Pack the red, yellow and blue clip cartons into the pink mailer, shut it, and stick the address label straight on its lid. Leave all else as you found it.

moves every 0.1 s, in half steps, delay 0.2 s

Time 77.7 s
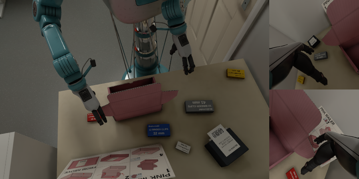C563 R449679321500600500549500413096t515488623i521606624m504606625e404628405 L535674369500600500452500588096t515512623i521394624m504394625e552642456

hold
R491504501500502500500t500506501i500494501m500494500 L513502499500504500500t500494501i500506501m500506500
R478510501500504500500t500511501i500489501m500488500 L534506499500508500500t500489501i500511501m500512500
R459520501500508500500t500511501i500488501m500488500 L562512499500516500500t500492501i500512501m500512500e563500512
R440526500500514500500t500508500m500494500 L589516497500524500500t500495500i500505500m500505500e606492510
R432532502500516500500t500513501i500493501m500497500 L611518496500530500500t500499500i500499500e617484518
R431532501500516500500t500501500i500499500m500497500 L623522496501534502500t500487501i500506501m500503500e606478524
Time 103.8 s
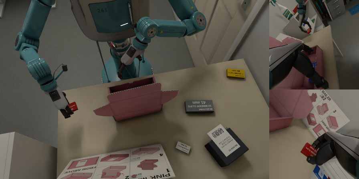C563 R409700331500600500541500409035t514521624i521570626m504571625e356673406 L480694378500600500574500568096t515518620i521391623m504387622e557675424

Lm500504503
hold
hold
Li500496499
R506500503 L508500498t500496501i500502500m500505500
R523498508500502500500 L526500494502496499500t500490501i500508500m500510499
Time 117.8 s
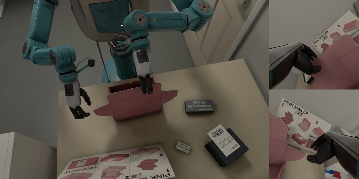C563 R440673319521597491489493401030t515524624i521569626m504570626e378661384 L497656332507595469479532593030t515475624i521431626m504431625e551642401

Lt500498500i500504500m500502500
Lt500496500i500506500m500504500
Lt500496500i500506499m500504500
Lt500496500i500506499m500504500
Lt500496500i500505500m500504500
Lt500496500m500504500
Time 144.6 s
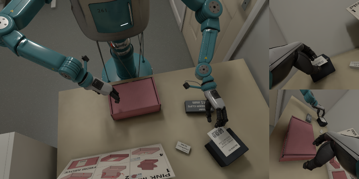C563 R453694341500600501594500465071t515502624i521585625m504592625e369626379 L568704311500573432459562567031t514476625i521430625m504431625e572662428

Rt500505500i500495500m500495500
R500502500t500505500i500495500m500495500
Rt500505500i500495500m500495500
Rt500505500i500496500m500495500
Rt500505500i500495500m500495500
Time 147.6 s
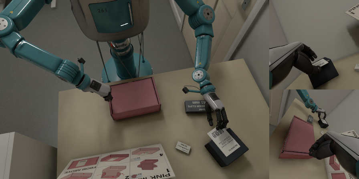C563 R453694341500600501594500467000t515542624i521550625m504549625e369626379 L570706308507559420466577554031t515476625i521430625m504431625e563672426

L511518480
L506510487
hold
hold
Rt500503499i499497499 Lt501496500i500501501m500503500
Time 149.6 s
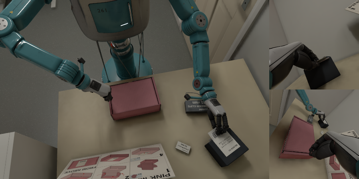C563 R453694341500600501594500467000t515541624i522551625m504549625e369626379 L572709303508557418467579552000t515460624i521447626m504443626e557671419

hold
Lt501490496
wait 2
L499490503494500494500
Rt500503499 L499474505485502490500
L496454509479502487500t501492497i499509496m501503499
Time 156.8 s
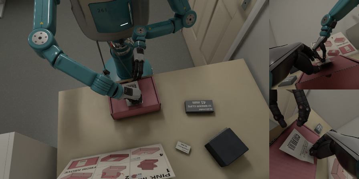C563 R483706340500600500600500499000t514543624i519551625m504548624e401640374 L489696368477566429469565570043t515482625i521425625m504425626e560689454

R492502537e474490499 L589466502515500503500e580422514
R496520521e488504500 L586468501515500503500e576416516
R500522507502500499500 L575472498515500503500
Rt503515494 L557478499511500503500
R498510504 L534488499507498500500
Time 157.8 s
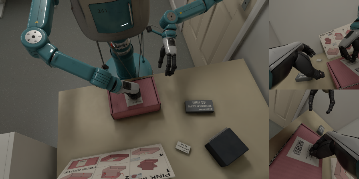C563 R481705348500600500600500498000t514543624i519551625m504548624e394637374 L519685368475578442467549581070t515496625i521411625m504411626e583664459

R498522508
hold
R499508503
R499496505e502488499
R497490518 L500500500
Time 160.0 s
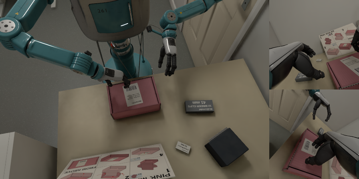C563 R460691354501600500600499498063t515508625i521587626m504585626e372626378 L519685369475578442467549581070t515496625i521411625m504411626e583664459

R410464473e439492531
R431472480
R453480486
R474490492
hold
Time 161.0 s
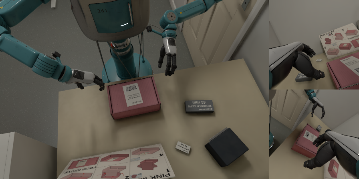C563 R439682348500600500600500499070t515504624i521589626m504589625e356625386 L519685369475578442467549581070t515496625i521411625m504411626e583664459

hold
hold
hold
hold
hold
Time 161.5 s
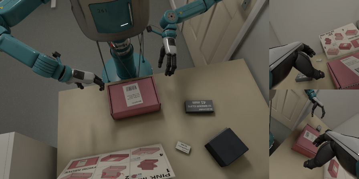C563 R439682348500600500600500499070t515504624i521589626m504589625e357625386 L519685369475578442467549581070t515496625i521411625m504411626e583664459

done
